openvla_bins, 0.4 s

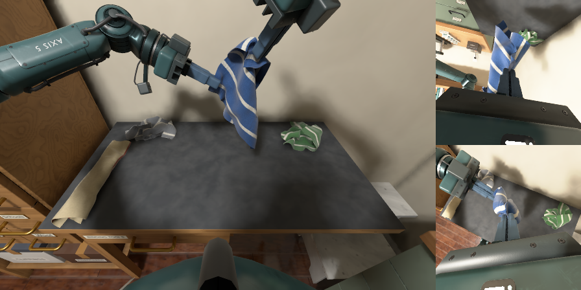R 77 -168 309, -30 25 92, 80 -45 39, 2. L -8 -145 404, 88 36 32, 0 -67 74, 2. Base. Head 0 42. Camera 1291, 0 -74 -67

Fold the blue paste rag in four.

110 138 126 121 113 99 7 98 136 114 128 110 147 7 128 128 128 128 128
